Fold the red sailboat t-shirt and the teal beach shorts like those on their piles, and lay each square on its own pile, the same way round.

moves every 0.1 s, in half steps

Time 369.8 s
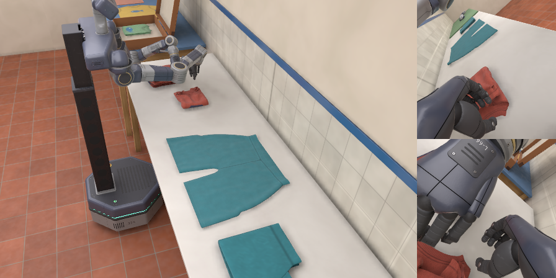C538 R475785781501600497467504594030t515524625i521569625m504569626r487570622l473572610e458730688 L446784771502600494468507594024t516471624i521433625m504431625r487433622l473430610e372770809

R510498476511500504500 L508500475511500504500t500494498i500504499m500502499
R508500475511500504500t500501500 L508500475514500503500t499503500i500500501m500502500
R508500475513500504500 L508500475514500503500
R509500473513500504500 L509500472513500504500t500504501i500499500
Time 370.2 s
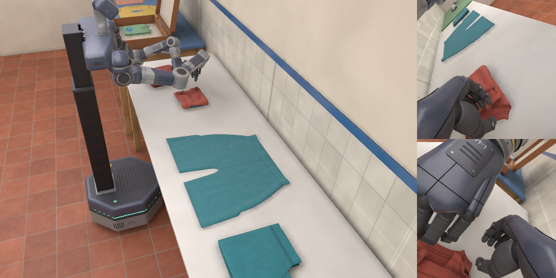C538 R477785777499600505467495594029t515525625i521569625m504569626r487570622l473572610e460733680 L448784767500600502468498595024t515472624i521433626m504433625r487433622l473430610e377767809

R511498474515500507500 L510500470515500505500e534478505
R511500472515500507500 L510502470515500505500
R512500470515500505500 L510502470515500505500
R510502470515500505500 L509504467517500506500
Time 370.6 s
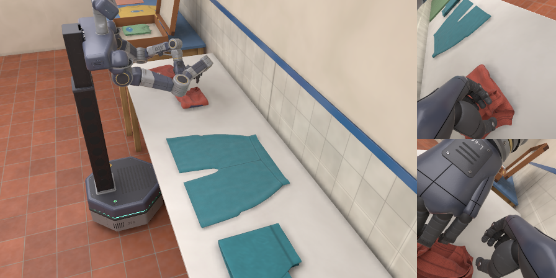C538 R480785771494598517468481593029t515525625i521569625m504569626r487570622l473572610e460739671 L451785761495599515468484593025t515473624i521433625m504433625r487433622l473430610e385763809

R509500472515500505500 L509504467517500506500
R509502472515500505500e496522469 L508504469517500506500
R509504472517500506500 L510504470515500505500
R510504470515500505500 L511504468515500505500
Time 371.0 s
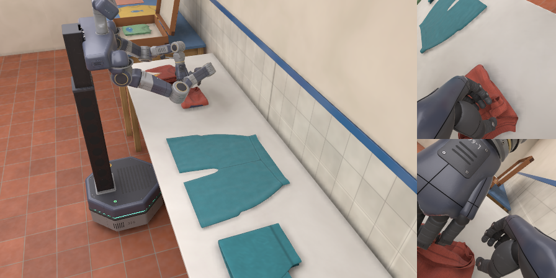C538 R482786766490595529469469590029t515525625i521569625m504569626r487570622l473572610e459745663 L453786754490596528469471590025t515473624i521433625m504433625r487433622l473430610e394759806

R508506469513500504500 L509506467515500505500
R508514471511500504500 L509512465514500503500
R507522473511500504500 L509518467512500502500
R505526478509500503500 L507520473509500503500
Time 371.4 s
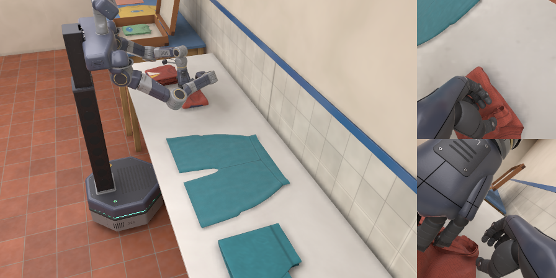C538 R484789760487592538470460587029t515525625i521569625m504569626r487570622l473572610e456751658 L455789748487592537470460587025t515473624i521433625m504433625r487433622l473430610e402756801

R502528488506500502500 L504522480508500503500
R499526497 L501524492
R496522505 L497524501502500501500
R492520510500500500500 L496522507
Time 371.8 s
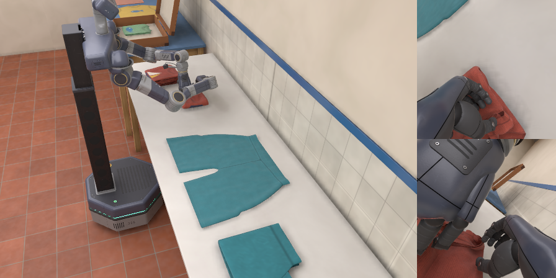C538 R484794759487591540471458586029t515525625i521569625m504569626r487570622l473572610e454755658 L456794746486591540471458586025t515473624i521433625m504433625r487433622l473430610e404756799

R492518510 L495518509
R495510509e503496511 L495510509e491502509
R495502509 L496504507
R495500509 L495500509
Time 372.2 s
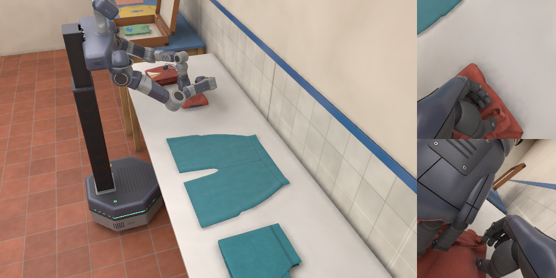C538 R483797762486591540471458586029t515525625i521569625m504569626r487570622l473572610e454755660 L455797748486591540471458586025t515473624i521433625m504433625r487433622l473430610e402757800

R494500511 L495500509
R494500511 L495500509
R494500511 L495500509
R495500509 L495498509
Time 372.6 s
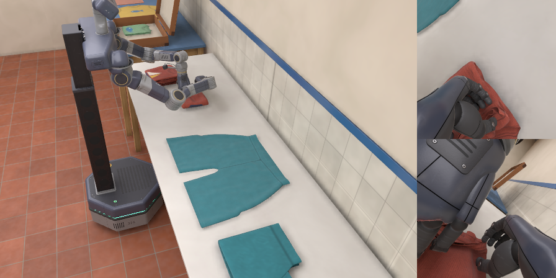C538 R483798765486591540471458586029t515525625i521569625m504569626r487570622l473572610e454755662 L454797750486591540471458586025t515473624i521433625m504433625r487433622l473430610e401758801

R494498506 L496498507
R497498503
L498500499
hold
hold
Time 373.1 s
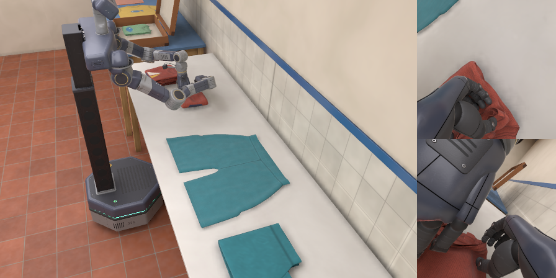C538 R483798765486591540471458586029t515525625i521569625m504569626r487570622l473572610e454755663 L454797751486591540471458586025t515473624i521433625m504433625r487433622l473430610e400758802

hold
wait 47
R496500501t500504499i500499499m500498499r500494500l500493500 L497498501t500497500r500505500l500506500
R495500503t501509498i500496499m500497499 L497498503t501492498i500503499m500502499
R497500503t501514497i500493499m500496499 L496500505t501487497i500506499m500503499
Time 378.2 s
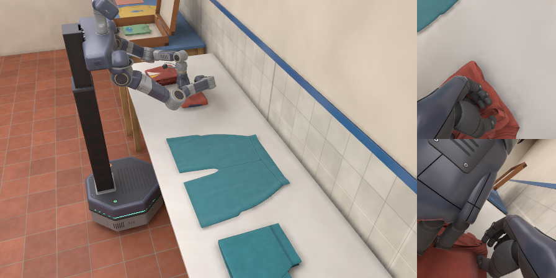C538 R482798766486591540471458586020t515531623i521566624m504567625r487564622l473566610e454755663 L454797751486591540471458586018t516468623i521435625m504434625r487437622l472436610e400758802

R497500503t501512497m500497499 Lt501488496i500507498m500504499r500502500
R497500503t501508498i500495499m500497499r500498500l500499500 L497500503t500492498
R496500505t500505498i500496499m500497499r500497500l500498500 L497498503t500496499m500503500r500502500l500502500
Rt500503499m500497500l500498500 L496498505t500498500i500502500
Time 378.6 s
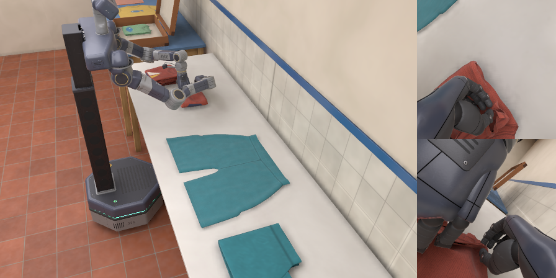C538 R482798767486591540471458586005t516541621i521560623m504563624r487562622l473564610e454755664 L454797752486591540471458586004t516458621i521441623m504438624r487439622l472437610e399758802

R495498503r500498500l500498500 Lt500498500r500502500
R495500503m500498500 L497500503t500498500i500502501m500502500r500502500l500502500
R494500504t500502500i500498500r500498500l500498500 L497500503t500498500i500502500r500502500
R497500503 L496498505t500498500i500503500m500503500r500502500l500503500
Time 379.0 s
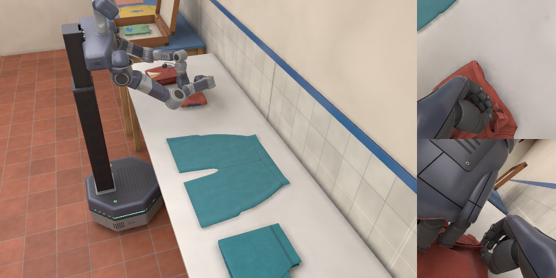C538 R481798768486591540471458586002t516543621i521559624m504561624r487560622l473562610e454756665 L454797753486591540471458586000t516456621i521443624m504440624r487442622l472440610e399758803

R497500503t500502500m500498500l500498500 Lt500497499i500503499r500503500
Rt500503500i499498500r500499500 L497498501m500502499l500502500
Ri499497499m500498500r500498500 Lt500497499i499503499m501502499r500502500l500502500
Rt500504499i500496499m500498500l500498500
Rm500498500r500498500 L498500499m500501500
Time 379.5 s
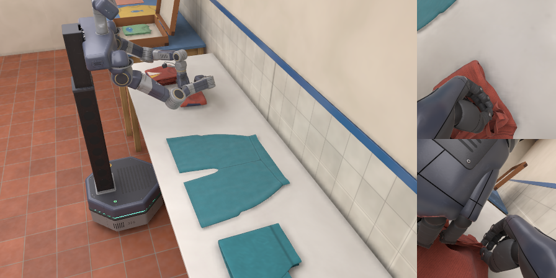C538 R481799768486591540471458586000t516543621i521558624m504559624r487557622l472559610e454756665 L453797754486591540471458586000t516455621i520444624m505443623r487445622l472443610e398758803

Ri500495499l500498500
Rt501504499r500498500 Lr500501500
Rm500499500 Lm500501500
Rt501505499i500495499m500498500l500499500 Lt501497499
Rt501506498r500499500 Li500503499l500501500
Rr500499500l500498500
Rt501507498i499493498m500498500r500498500
Li500504499
Rl500499500
